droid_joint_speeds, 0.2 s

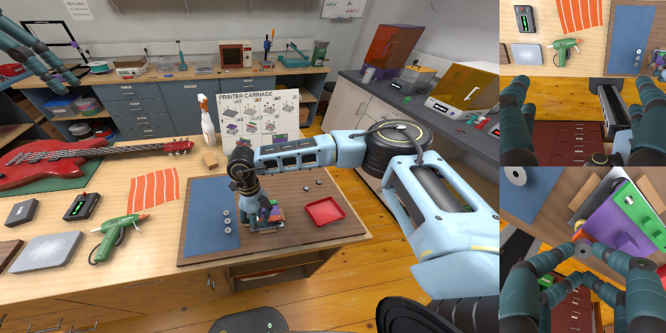R joints 94 25 -106 103 -80 89 -54, 375 -87 954, -22 -19 -96, 65 -76 0, 14, tips 19 -15 130, 19 16 131, -19 5 127, -19 -7 128. L joints 153 30 -139 59 -42 111 -75, 476 304 1351, 0 0 -100, 0 -100 0, 112, tips 19 66 131, 19 -66 131, -19 -66 131, -19 66 131. Torso joints 746. Base. Head -10 45. Camera 134 -13 1448, 69 -12 -71, -17 -98 0

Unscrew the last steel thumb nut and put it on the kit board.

[0.09, -0.10, -0.08, 0.26, -0.51, 0.06, -1.74, 1.00, 0.000, 0.000, 0.000, 0.000, 0.000, 0.000, 0.000, 0.000, 0.000, 0.000, 0.000, 0.000, 0.00, 0.00, 0.00, 0.00, 0.00, 0.00, 0.00, 0.00, 0.000, 0.000, 0.000, 0.000, 0.000, 0.000, 0.000, 0.000, 0.000, 0.000, 0.000, 0.000, 0.000, 0.000, 0.000, 0.00, 0.00, 0.00]
